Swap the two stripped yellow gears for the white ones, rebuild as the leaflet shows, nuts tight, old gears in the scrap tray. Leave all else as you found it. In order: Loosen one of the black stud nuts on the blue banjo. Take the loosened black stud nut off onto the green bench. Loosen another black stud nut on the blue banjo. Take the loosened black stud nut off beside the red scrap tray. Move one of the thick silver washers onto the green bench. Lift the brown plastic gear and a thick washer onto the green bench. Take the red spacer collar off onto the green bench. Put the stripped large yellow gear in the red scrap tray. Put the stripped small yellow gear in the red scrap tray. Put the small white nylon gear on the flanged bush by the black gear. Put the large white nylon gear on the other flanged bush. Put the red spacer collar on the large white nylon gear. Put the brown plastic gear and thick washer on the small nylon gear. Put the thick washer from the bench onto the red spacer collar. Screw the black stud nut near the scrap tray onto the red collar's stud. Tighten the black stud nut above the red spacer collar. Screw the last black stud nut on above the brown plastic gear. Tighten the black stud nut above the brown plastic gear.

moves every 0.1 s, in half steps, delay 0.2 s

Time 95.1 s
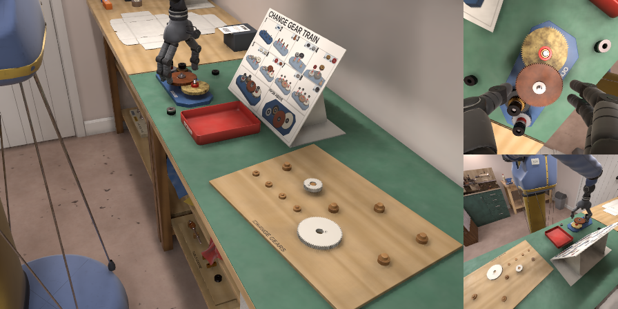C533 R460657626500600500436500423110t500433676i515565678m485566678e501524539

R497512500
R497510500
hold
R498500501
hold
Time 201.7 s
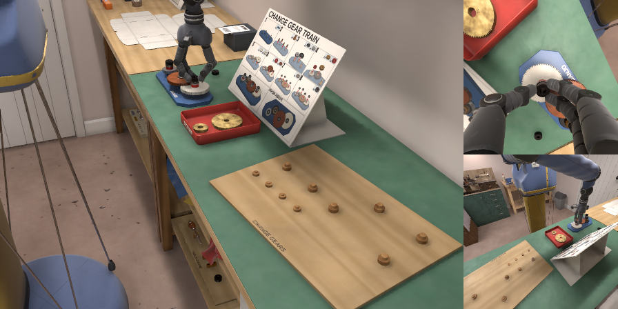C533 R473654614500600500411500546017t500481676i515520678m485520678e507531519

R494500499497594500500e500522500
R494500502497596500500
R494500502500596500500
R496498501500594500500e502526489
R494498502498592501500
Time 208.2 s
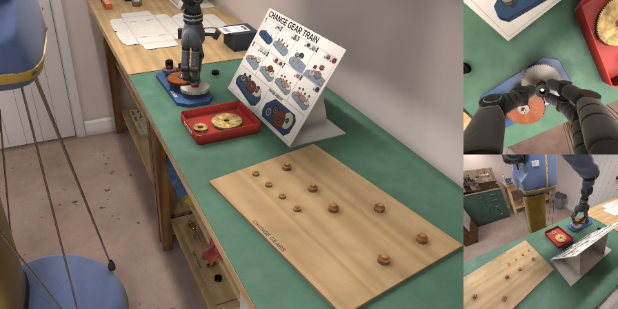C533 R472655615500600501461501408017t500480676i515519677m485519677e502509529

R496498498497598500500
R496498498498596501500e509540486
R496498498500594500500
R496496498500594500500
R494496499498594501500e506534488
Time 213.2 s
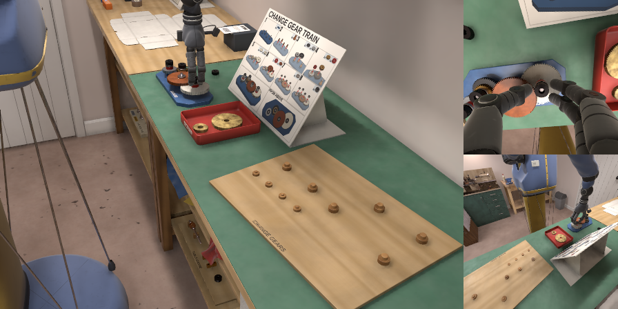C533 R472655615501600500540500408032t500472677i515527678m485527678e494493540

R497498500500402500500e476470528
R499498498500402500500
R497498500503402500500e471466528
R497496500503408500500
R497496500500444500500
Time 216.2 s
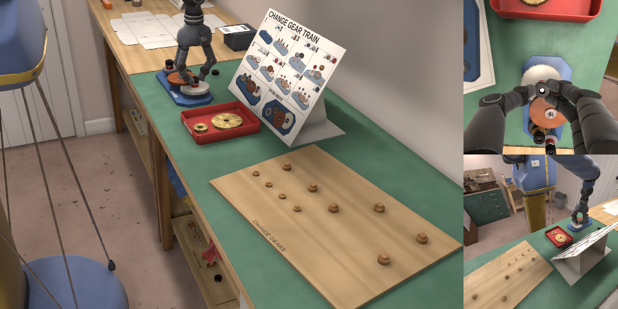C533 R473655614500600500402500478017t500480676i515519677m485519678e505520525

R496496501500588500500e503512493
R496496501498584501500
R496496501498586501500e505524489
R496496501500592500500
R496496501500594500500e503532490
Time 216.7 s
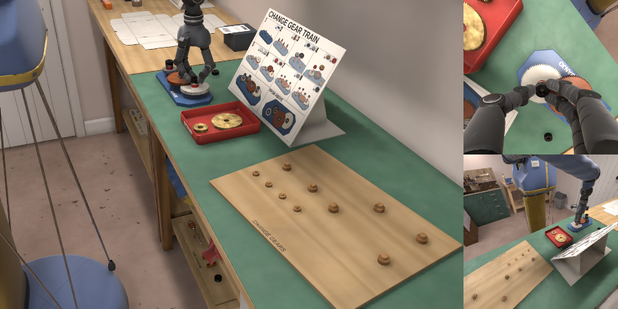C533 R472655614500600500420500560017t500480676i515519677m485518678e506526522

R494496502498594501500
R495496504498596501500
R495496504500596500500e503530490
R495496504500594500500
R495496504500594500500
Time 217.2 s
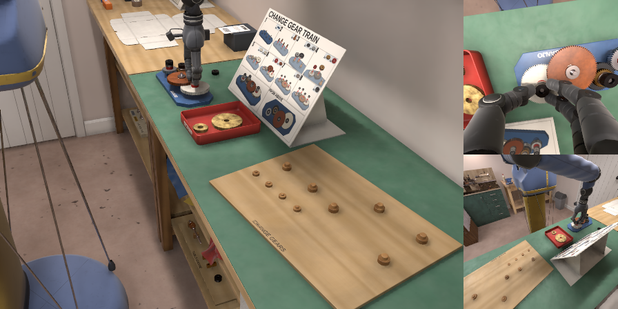C533 R472655614500600500498500600017t500479676i515519677m485518677e507534520

R495496504500594500500e502530489
R497496502500582500500
R498496504500546500500
hold
hold
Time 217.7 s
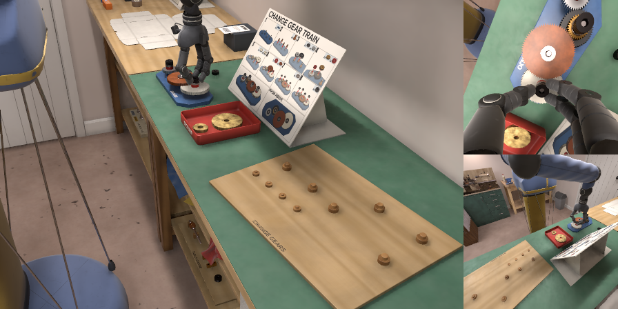C533 R471655614500600500572500570017t500479676i515519677m485518677e507541518

R498498501500500500500
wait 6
Rt500511496m500494499
hold
Rt500507498i500497499m500496499
R497496502t500501500i500499500m500499500e499486506
R498496504500486500500t500499500i500501500m500501500e499460513
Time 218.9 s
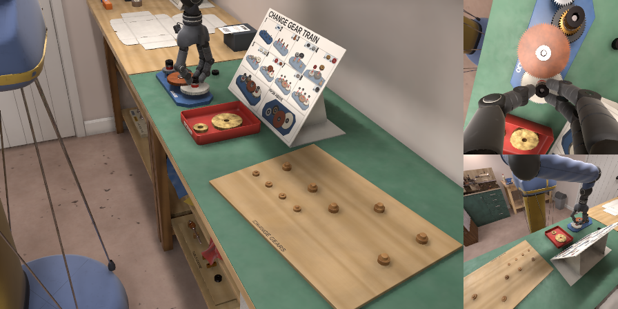C533 R471655614500600500573500568017t500479676i515519677m485518678e507541518

R498498501500456500500t500498500i500503500m500503500
R498496501500432500500t500497499i500504500m500504499
R500496500500418500500t500497499i500505500m500504499e497462510
R500498500502410499500t500497500i500502500
R498498501502406499500i500502500m500503500
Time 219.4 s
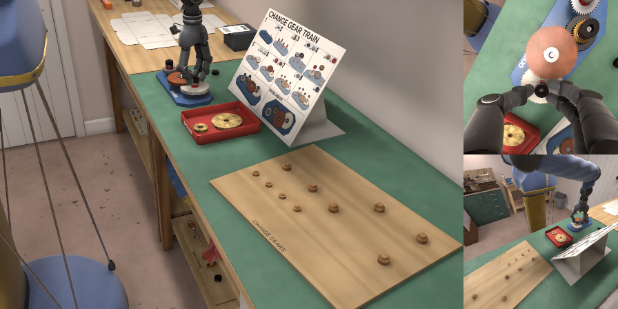C533 R472655614500600500543500590024t500475676i515522677m485522677e507531521

R498498501500406500500m500503501e497470507
R500498500500406500500i500502501
R500498503502410499500t500499500e498486504
R498498501502414499500
R498498501500412500500i500501500
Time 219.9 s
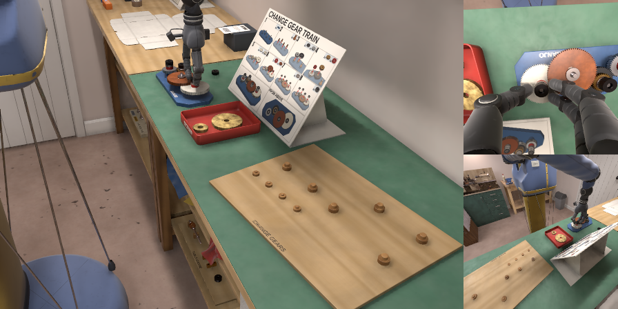C533 R472655614500600500456500590030t500473676i515525678m485526678e506524523

R500498503500408500500
R500498503502406499500
R498498504502406499500e492464513
R497498502502404499500
R497496502500404497500
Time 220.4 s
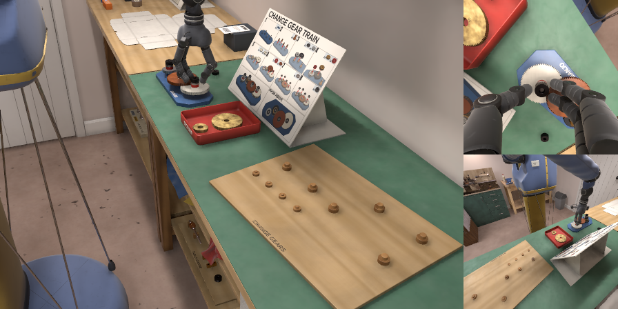C533 R472655614500600500403500523031t500472676i515527678m485526678e504516526

R498498501500404497500e488464518
R497498502500404500500
R495496504500406500500
R497498502500406500500e485464521
R497498502502404499500
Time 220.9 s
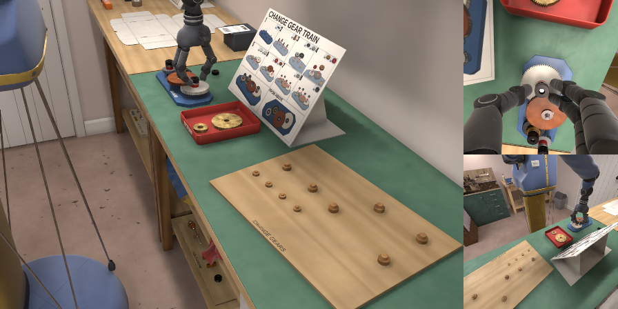C533 R472655615500600500424500436031t500472676i515527678m485526678e501506532

R495498504502402499500
R496498501500400500500e480464524
R496498501500400500500
R496496501502400499500e478462524
R497498500501400502500
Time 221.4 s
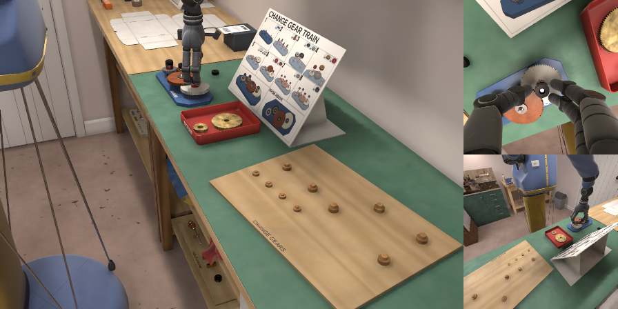C533 R472655615500600500508500400031t500472676i515527678m485526678e495495540

R497498500500400500500e477466526
R497498500502424499500
R496496501500464500500
hold
hold
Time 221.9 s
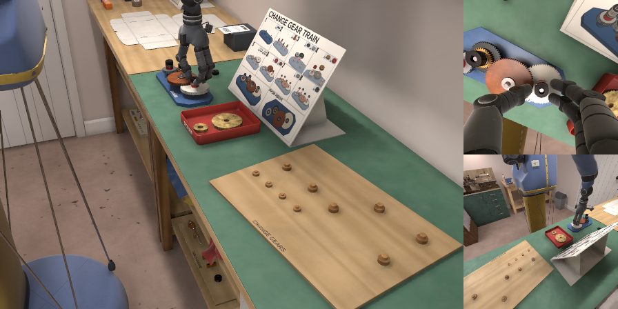C533 R472655614500600500579500438031t500472676i515527678m485526678e489487546

hold
R498498501t500508500i500492500m500492500
Rt500512500i500488500m500488500
Rt500505500i500496500m500497500
Rt500504497i500498498m500498498
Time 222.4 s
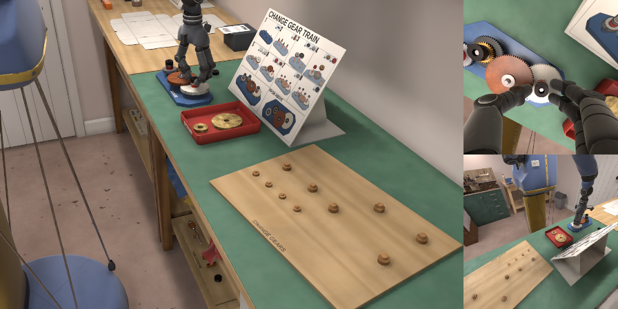C533 R472655615500600500579500439024t500476677i515523678m485522678e490487546

Rt500512494i500492496m500491496
Rt500521490i500485493m500484493
R498498501500524500500
R498496501500564500500t500522490i500485494m500485494e519524479
R501496502500590500500t500521491i500485495
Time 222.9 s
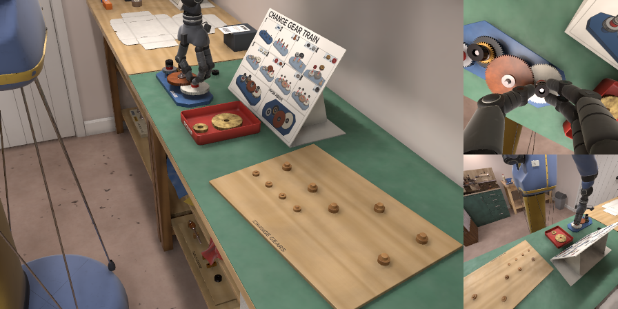C533 R472655615500600500578500437016t500479675i515518677m485518677e490488545

R501496502500596500500
R500496500500598500500e523538474
R500496500500600500500
R500496500498600501500
R500496500498598501500e521544475
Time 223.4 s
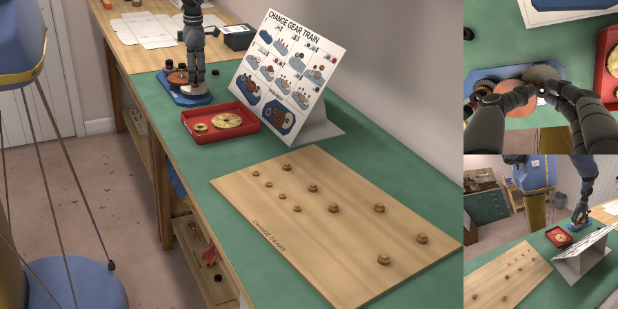C533 R472655615500600501502501400016t500480675i515518677m485518677e497498537

R500496500497596500500
R500496500497598500500e516536478
R499496498500598500500
R499496498500598500500
R497496500498598501500e513538481
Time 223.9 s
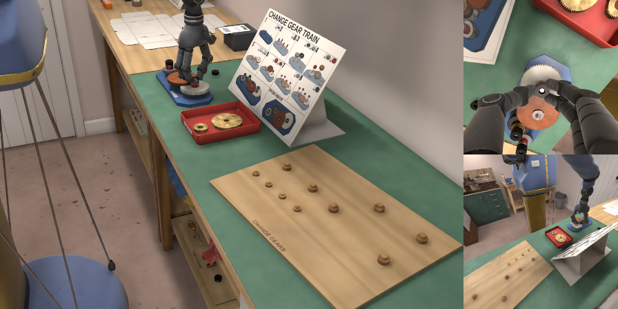C533 R473655615500600500420500440015t500480675i515518677m485518677e502509530

R497496500498598501500
R497496500498598501500
R497496500500598500500e508534484
R496496501499596498500
R496496501498594501500
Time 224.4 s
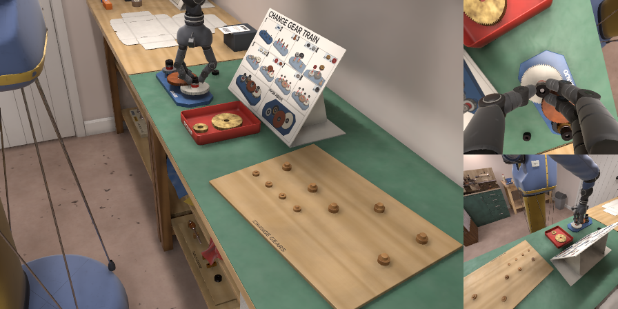C533 R473656614499600500405499531015t500480675i515518677m485518677e505519524

R496496501498596501500e506538488
R496496501498596501500
R495496504500594500500
R495494504500594500500
R497494502498596501500
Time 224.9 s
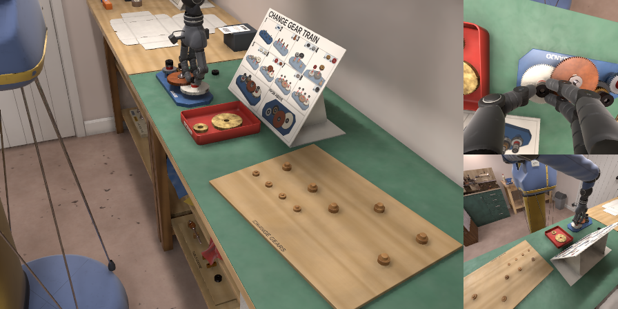C533 R472656614500600500467500594015t500480675i515518677m485518677e507529521

R498496504498596501500e502522496
R498498501500488500500
Ri500488495m500482493e500494497
hold
hold
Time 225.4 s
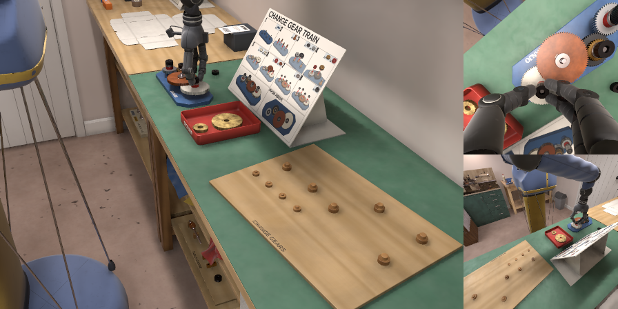C533 R471656613500600500511500599015t500480675i515517677m485519677e507533520

Ri500486494m500484494
R497498502500500500500
hold
R498498501
hold
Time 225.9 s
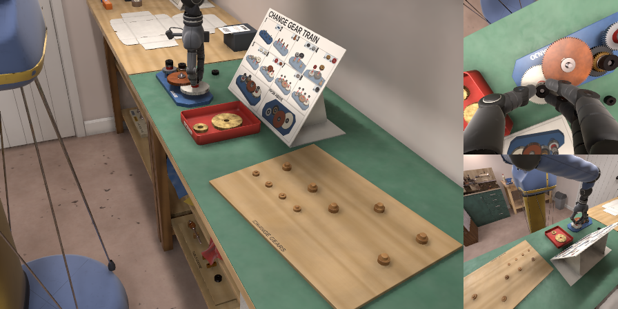C533 R472656613499600500507500600015t500480675i515517677m485518677e507534519

R498498501500500500500
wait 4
R497498502499498498500t500510496i500493497m500492497e500486507
R497498502499496498500t500499500i500499500m500499500e497476512
Rt500499500i500501500m500501500e497476510
R498496501t500498500i500503500m500503500e497476507
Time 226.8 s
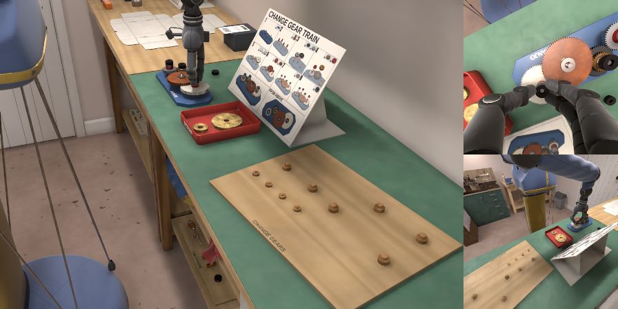C533 R472656614500600500506500600017t500479675i515518677m485519677e507531521

R498492501t500497500i500504500m500504500
R498484501t500494500i500507500m500506500
R496476501t500494500i500507500m500506500
R497466502500496500500t500496501m500504501
R501468514499478498500i500503501m500502501
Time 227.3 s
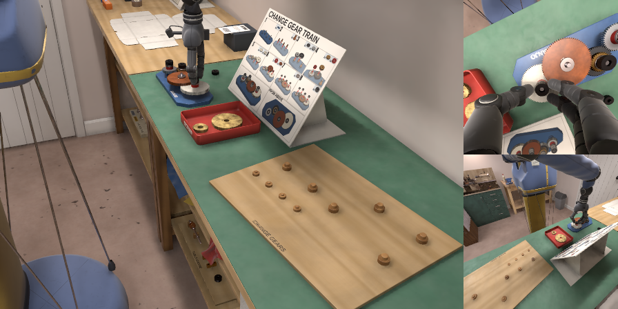C533 R472653614500600500506500600030t500473676i515525677m485525677e507525521

R507472530499456498500
R513482552500436500500m500501500e485468541
R519492570500420500500e477472561
R520496579502412499500e473474569
R520498579502412499500e470472571
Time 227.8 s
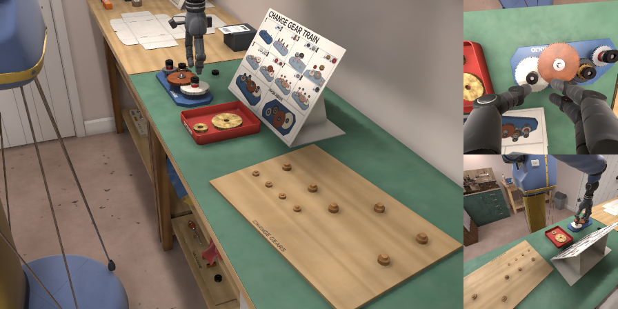C533 R475647624500600500459500591035t500471677i515528678m485528678e503517531

R517498572502418499500e471484565
R516496567502422499500e475498555
R518498566502422499500e472494557
R520498572502418499500e464482566
R518502576503412498500e457482573
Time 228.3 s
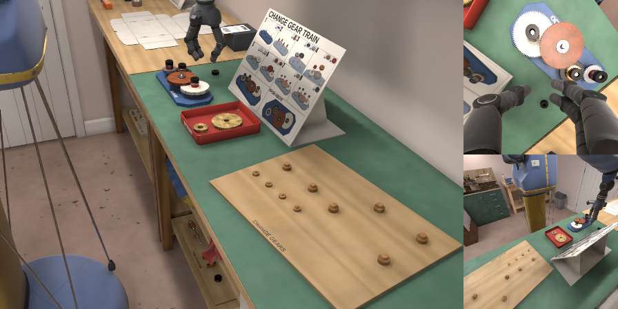C533 R481647644499600499406500534035t500471677i515528678m485528678e495512549

R516514577503408498500e452490577
R516526567502412499500e459516569
R514542549502418499500e478550545
R508550529503430498500e492558526
R504548512503444498500e499558513
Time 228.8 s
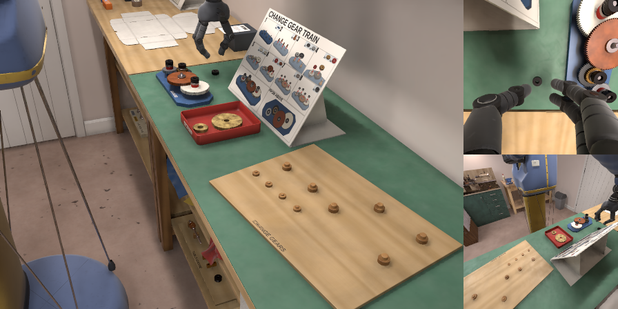C533 R487653663499600499412499453035t500471677i515528678m485528678e484513568

R500536503503460498500e507556500
R496524498e510548493
R496512498502496499500e505530496
Re503518498
hold
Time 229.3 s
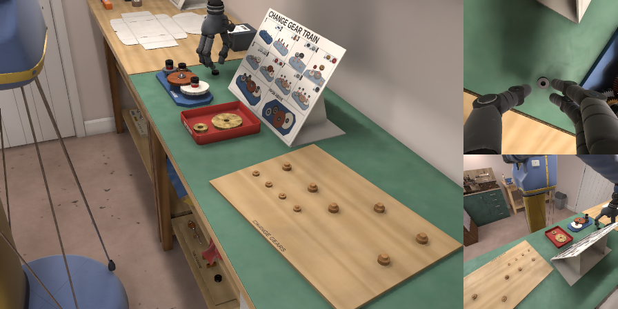C533 R488662665500600500431500428035t500471677i515528678m485528678e485525569

hold
hold
R499498498
hold
R500498497
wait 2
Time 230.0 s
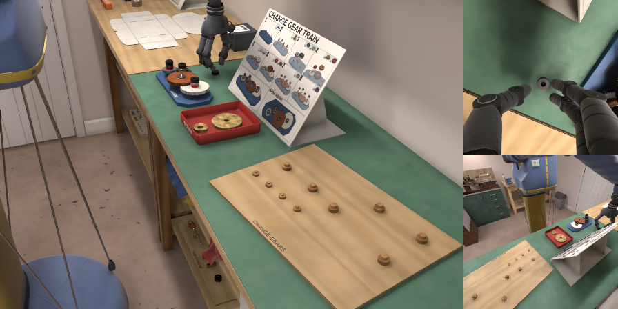C533 R488663665500600500431500428035t500471677i515528678m485528678e486526568

hold
R498508497
R498520494e505532496
R499524496500502500500e506542495
R500520497e505540496
R498516497e503530500
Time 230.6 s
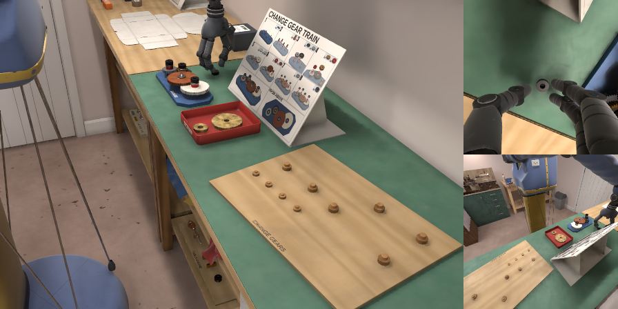C533 R488666664500600500431500428035t500471677i515528678m485528678e487530567

R497508500e498514504
R496506501e496510505
Re499508506
hold
hold
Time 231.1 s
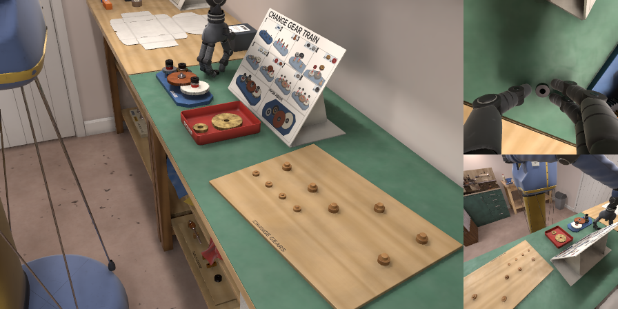C533 R488669664500600500430500428035t500471677i515528678m485528678e487534567

Rt500504500i500496500m500496500
Rt500512500i500488500m500488500
R497500500t500512500m500488500
R496488498t500504500i500497500m500497500
R496474498500496500500t500504498i500498499m500497499
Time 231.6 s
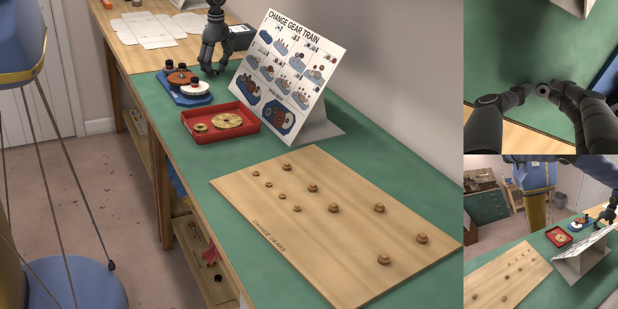C533 R488669664500600500430500428022t500477677i515522678m485521678e487533567

R496458498500474500500t500508496i500495497m500494497
R494448495500450500500t500511495i500492497m500491496
R488436487500428500500
R481432477500414500500t500511496i500491497m500491497
R472438461500410500500
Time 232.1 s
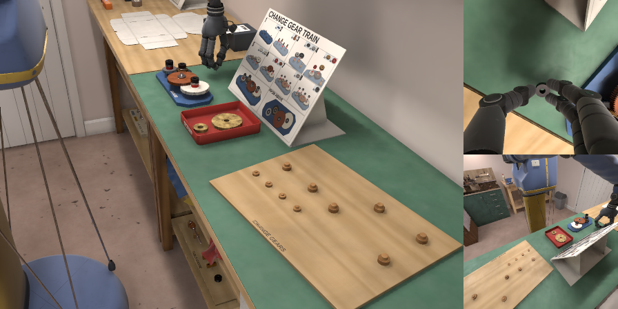C533 R487660663500600500452500412017t500480676i515520678m485520678e487521566

R462452451500410500500
R458470442500410500500
R454484437498410501500
R452492436498410501500e491440484
R452496436498410501500e489444488
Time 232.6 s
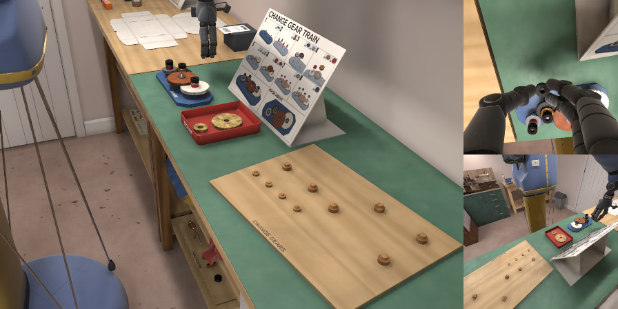C533 R478647651501600500536500407017t500481676i515520678m485520678e486499559

R452498436500408503500e489448488
R452498436500410503500e492458486
R455498441500418500500e520500466
R463500448500426500500e536526457
R472510461498440501500e521520478
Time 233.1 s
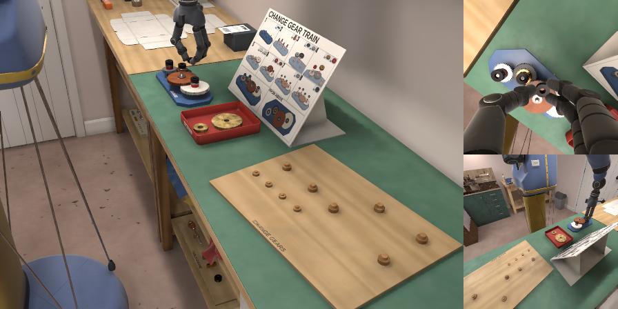C533 R465647633501600500595499468017t500481676i515520678m485520678e485487554

R482518478498456501500
R488518494500478500500
R494512499500494500500
R497506500
hold
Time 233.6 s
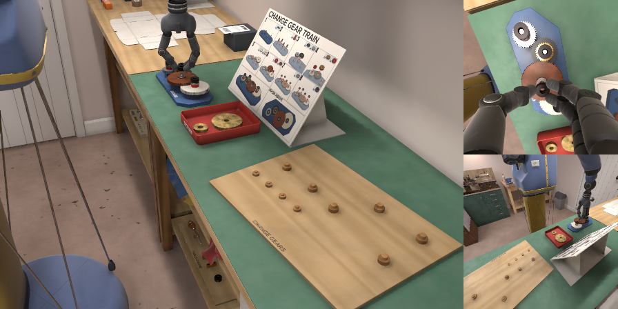C533 R459651626500600500600500509017t500481676i515520678m485520678e487490552

hold
hold
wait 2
R497498502
R496498505
hold
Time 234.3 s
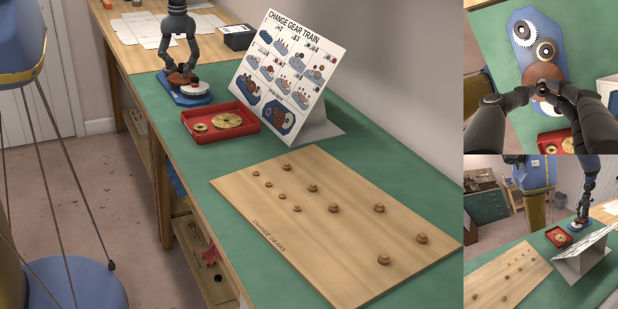C533 R459651626500600500600500509017t500481676i515520678m485520678e488490552

hold
hold
R498498501
R499498506
R497500507
R498504504
